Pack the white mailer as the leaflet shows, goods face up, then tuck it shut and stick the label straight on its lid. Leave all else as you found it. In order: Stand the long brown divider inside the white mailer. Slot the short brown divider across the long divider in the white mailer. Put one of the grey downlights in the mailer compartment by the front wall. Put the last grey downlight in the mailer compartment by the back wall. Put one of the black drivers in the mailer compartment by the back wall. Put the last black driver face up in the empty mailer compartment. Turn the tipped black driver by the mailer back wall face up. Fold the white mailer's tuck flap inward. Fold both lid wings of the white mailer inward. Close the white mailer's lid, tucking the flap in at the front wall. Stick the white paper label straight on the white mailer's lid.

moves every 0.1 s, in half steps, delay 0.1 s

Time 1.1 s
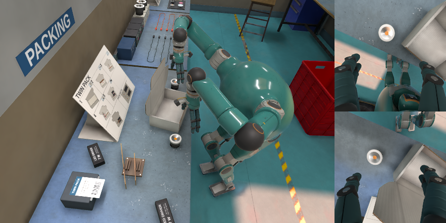C545 R522687512499600500531500405126t500425646i512574647m488574647e535644584 L536687422501600500469500595126t500575645i512426647m488426647e576640360

hold
R500496500 L500496500
R500484500e494498498 L500484500e490506500
R502470501e491492498 L502468501e487504500
R500458500499500502500e491484498 L500458500499500502500e487494503
R500448500e491476495 L500448500e491484505
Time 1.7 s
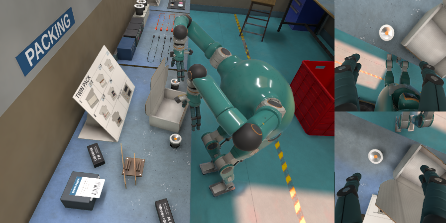C545 R522681512498600500531500405126t500425646i512574647m488574647e534642584 L536681422500600500469500595126t500575645i512426647m488426647e574640361

R500448500e494470495 L502446501e493476505
R502454501e497468497 L501454498e499472504
R502458501e500466497 L500460500e502470504
R500462500e500468497 L500462500e502470504
R501460498e500468497 L500460500e502468504
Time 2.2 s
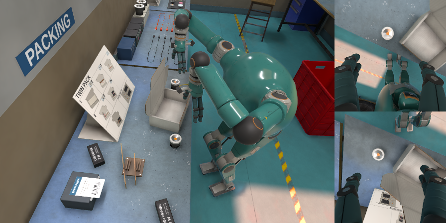C545 R523669512498600500531500405126t500425646i512574647m488574647e533635583 L536669423500600500469500595126t500575645i512426647m488426647e573634362

R501460498499500502500e500466497 L500458500500500503500e505468504
R500458500e501464498 L502458501e506464505
R500456500e504460498 L502456501e508460506
R500456500e504462495 L500456500e508460509
R500464500e501470496 L498464499e508468509
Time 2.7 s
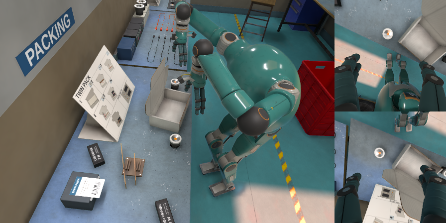C545 R523656512497600499531500405126t500425646i512574647m488574647e534624582 L537656423499600500469500595126t500575645i512426647m488426647e575623364

R498474499501500498500e503474497 L498476499500500497500e509472508
R497486500e503484497 L497488500e509482508
R497502500501500498500e495504496 L496504499500500497500e502502504
Re495510496 L497504500501500498500e497510500
Le496508499
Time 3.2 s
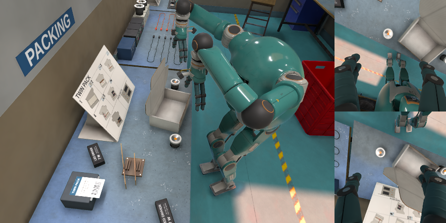C545 R523654512499600500531500405126t500425646i512574647m488574647e534620582 L536654422501600500469500595126t500575645i512426647m488426647e577619365

hold
R502496501500500500500 L503494500
R500498500 B500500499
B501503490
B502508475
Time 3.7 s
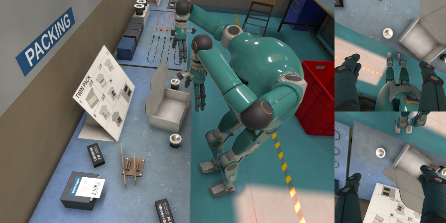C545 R523654513499600500530500405126t500425646i512574647m488574647e534622582 L536653423501600500470500595126t500575645i512426647m488426647e575620365

B503513459
B504516446
B505519436
B506520431
B506520431
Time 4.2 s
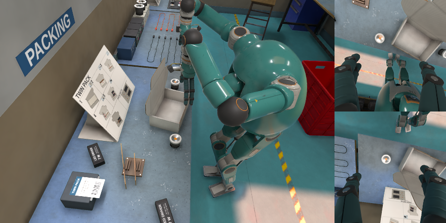C545 R530654523499600500513500401126t500425646i512574647m488574647e551622588 L527653433501600500487500599126t500575645i512426647m488426647e559620368

B505519435
B504516445
B504513457
B503508472
B501503488
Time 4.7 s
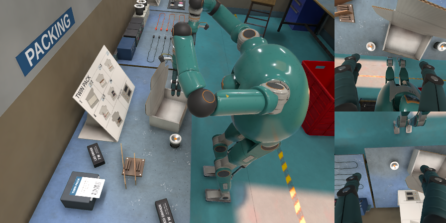C545 R541654534499600500491500400126t500425646i512574647m488574647e578622593 L519653446501600500508500600126t500575645i512426647m488426647e533620377

hold
hold
hold
hold
hold
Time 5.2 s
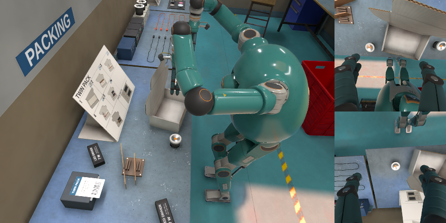C545 R541654534499600500491500400126t500425646i512574647m488574647e579622593 L519653446501600500509500600126t500575645i512426647m488426647e533620378

hold
hold
R498510493497490500500t500508500i500492500m500492500e504496501 L487496481500488500500t500492500i500508500m500508500e511488480
R493520486494480501500t500512500i500488500m500488500e506496502 L475496461500474500500t500488500i500512500m500512500e521474468
R491522482492476501500t500511500i500489500m500489500e503502503 L471502450501468498500t500489500i500511500m500511500e529470459
R491522482492476501500t500508499i500490499m500490499 L470510449501466498500t500491500i500511500m500511500e532468459
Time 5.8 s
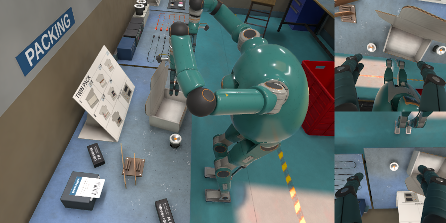C545 R540656532499600498501498400112t500435646i512564647m488564647e579621593 L515653441501600500496500600112t500566646i512436647m488436647e537616372

R493524484493476502500t500507500i500489500m500489500 L468516448500466500500t500493500i500511500m500511500e528478463
R493524484492476504500t500506500i500489500m500489500 L468520448498466499500t500494500i500511500m500511500e524492465
R491522482492476504500t500506500i500488500m500488500 L470522449500466497500t500494500i500511500m500511500e517506470
R491524482492476504500t500507500i500489500m500489500 L470524452501466498500t500494500i500511500m500511500
R491522482492476504500t500508500i500489500m500489500 L468526450500466500500t500493500i500511500m500511500
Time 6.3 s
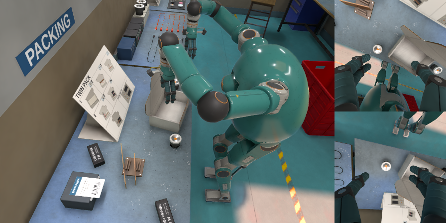C545 R538662528498600491521492403088t500444646i512549647m488549647e578625593 L508657429503600500468501595088t500556646i512450647m488450647e542614364

R493522484492476504500t500508500i500488500m500488500 L470526452498466499500t500492500i500511500m500511500
R493522484492474504500t500509500i500488500m500488500 L470528452498466499500t500491500i500512500m500512500
R493524484492476504500t500509500i500488500m500488500 L469528453500466500500t500491500i500512500m500512500
R491524482491476505500t500509500i500488500m500488500 L469530453500466500500t500491500i500512500m500512500
R491524482492476506500t500511500i500489500m500489500 L470530455498466499500t500490500i500511500m500511500
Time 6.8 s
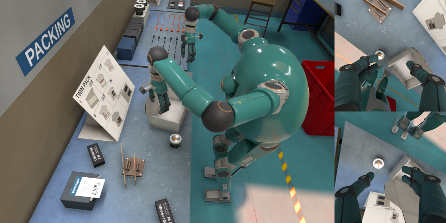C545 R536669523498598483545485412055t500458646i512530647m488530647e576631593 L498666414503600501437501578056t500542646i512469647m488469647e545618357

R493524484492476506500t500512500i500494500m500494500 L469530456498466499500t500489499i500506499m500506499
R493522484492476506500t500512500i500496500m500496500 L467530455498466499500t500488499i500504499m500504499
R493522484492476506500t500503499 L467532455498466499500t500488500i500502500m500502500
R491524482492478506500t500508498i500493498m500493498 L468532458498466499500t500494499i500507499m500507499
R491524485492478506500t500504500i500500499m500500499 L468534458500466500500t500498500i500501500m500501500
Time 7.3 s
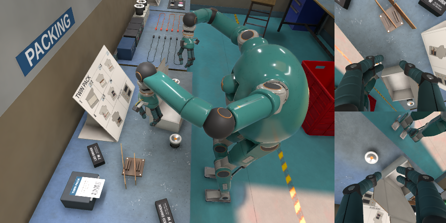C545 R534675518497597475565483426032t500472645i512521647m488521647e575636593 L490674402505600501416504554030t500525646i512478646m488478646e546622356

R493524484492476506500t500504500i500501500m500501500 L466534459500468500500t500494498i500503499m500503499
R493524484492476509500t500502500i500499500m500499500 L466534459498468499500t500485495i500509497m500509497
R493524484492476509500t500509497i500493498m500493498 L465534461498466499500t500499500i500501500m500501500
R493524484492478509500t500502500i500499500m500499500 L464534462497466500500t500504502i500496501m500496501
R493524484492478509500t500499501i500504501m500504501 L464536462497466500500
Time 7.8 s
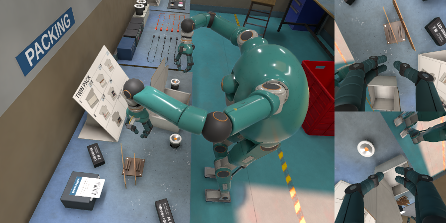C545 R531682513497595468581483443018t500481644i512516645m488516645e574642593 L481683391506600502403505526016t500518643i512485645m488485645e544626357

R494524485492478509500 L462538464498466499500i500496501m500496501
R494524485492476509500 L460536467498466499500
R493526484492478509500 L459538471498466499500
R494526485492478509500 L458536473498466499500
R494524485494478511500 L455536479498468499500
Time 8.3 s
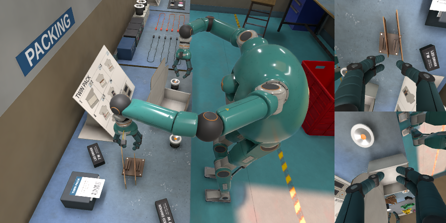C545 R530689509497592461592488463026t500478645i512521646m488521646e574649592 L470693382507600502400507494025t500522645i512480646m488480646e538632364

R495522488494480511500 L460532485497472500500
R498514493495488506500 L477520494497484500500
R500506497
hold
hold
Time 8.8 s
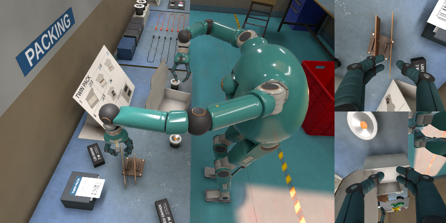C545 R529693507496590457596492474026t500478645i512521646m488521647e574651592 L464699380507600501403507478025t500522645i512479646m488479646e534636371

L502524488500498500500
L504544480
L505552481500498500500
R500498500 L503546490
L501544496
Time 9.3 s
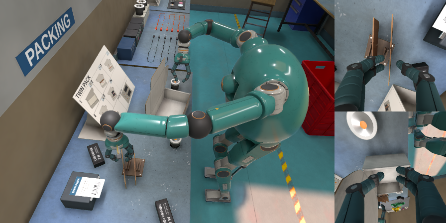C545 R529693506496590457596492474026t500478645i512521647m488521647e574651592 L465706376507600501403507476025t500522645i512479646m488479646e535639369

L501540498
L502524501
hold
L500500500
Lt500496500i500504500m500504500
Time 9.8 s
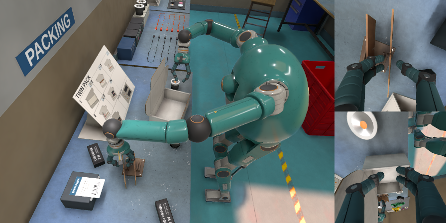C545 R529693506496590457596492474026t500478645i512521647m488521647e574651592 L465714376507600501403507476025t500522645i512479646m488479646e535643369

hold
Lt500495500i500505500m500505500
Lt500495500i500505500m500505500
Lt500496500i500505500m500505500
Lt500495500i500505500m500505500
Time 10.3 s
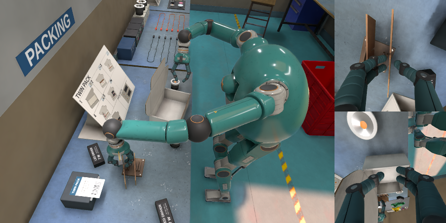C545 R529693506496590457596492474026t500478645i512521647m488521647e574651592 L465714376507600501403507476012t500515645i512486647m488486647e535643370

Lt500496500i500505500m500505500
Lt500496500i500505500m500505500
Lt500496500i500505500m500505500
Lt500496500i500505500m500505500
Lt500499500i500502500m500502500
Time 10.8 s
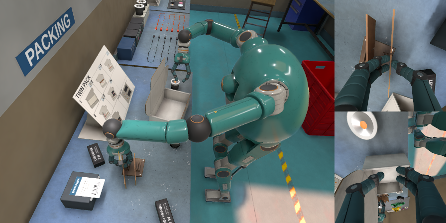C545 R529693506496590457596492474026t500478645i512521646m488521647e574651592 L465714376507600501403507476001t500510646i512492647m488492647e535643370

Lt500497499i500502499m500502499
Lt500494496i500504497m500504497
Lt500491496i500506497m500506497
Lt500492496
L500496500
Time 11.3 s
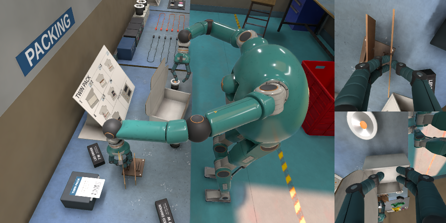C545 R529693506496590457596492474026t500478645i512521647m488521647e574651592 L465714376507600501403507476000t500509645i512493646m488493646e535643370

L500480500
L503460500t500493497
L513444503500502500500
L526436509500506500500e523454462
L549426522500510500500
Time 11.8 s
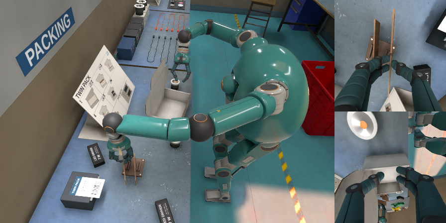C545 R529693506496590457596492474026t500478645i512521647m488521647e574651592 L467705376507600501403507477000t500509645i512493646m488493646e536639367

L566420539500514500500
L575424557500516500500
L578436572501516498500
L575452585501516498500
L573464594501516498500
